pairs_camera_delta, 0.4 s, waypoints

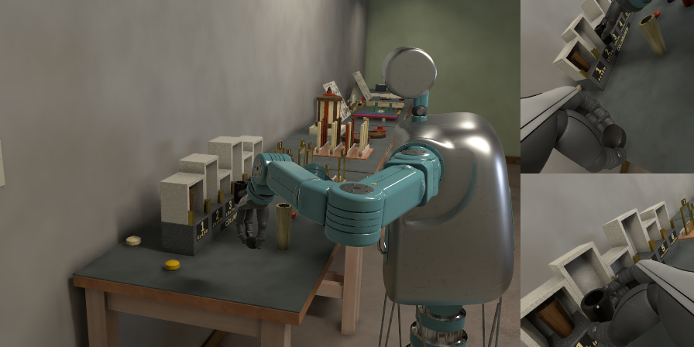R -54 51 1602, -92 38 -3, -14 -24 96, 33, tips 15 22 124, 21 70 125, 4 70 125. L -17 156 1291, -1 97 24, 52 21 -83, 31, tips 15 -23 124, 21 -70 125, 4 -69 125. Base. Camera 612, 1 -97 -25

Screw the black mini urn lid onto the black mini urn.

R: position x=+0 y=+0 z=+0 grip=-15 thumb thumb_x=+1 thumb_y=+15 thumb_z=-4 index index_x=-1 index_y=-8 index_z=-2 middle middle_x=+0 middle_y=-6 middle_z=-2 | L: position x=+0 y=+0 z=+0 grip=-15 thumb thumb_x=+0 thumb_y=-10 thumb_z=-2 index index_x=-1 index_y=+8 index_z=-2 middle middle_x=+0 middle_y=+4 middle_z=-1 | base forward=+0 left=-90 turn_left=+0.0
